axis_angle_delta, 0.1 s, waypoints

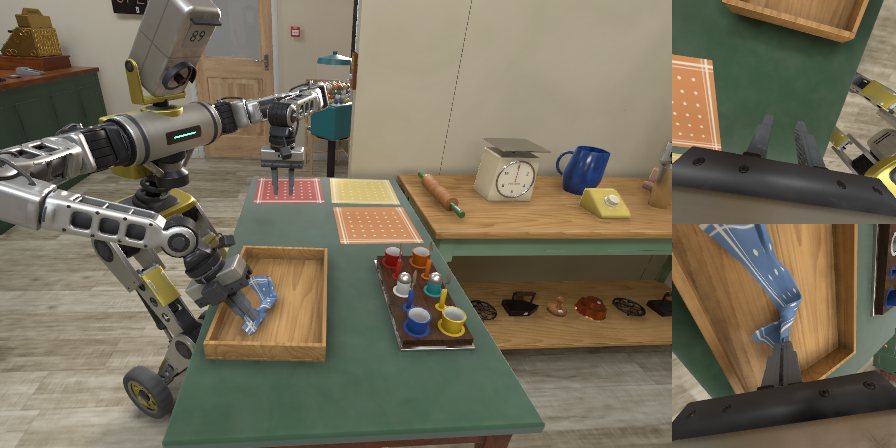R 521 -265 35, 47 24 -85, 76 39 53, 2. L 360 98 143, 0 0 -100, -89 -45 0, 31. Base. Camera 909 -700 543, -38 80 -46, 89 45 4

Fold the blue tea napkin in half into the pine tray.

right position: 0.0 0.0 0.0; rotation: -0.97 0.24 -0.06 0.4; gripper: 0.0
left position: 0.0 0.0 0.0
base: 0.0 0.0 0.0
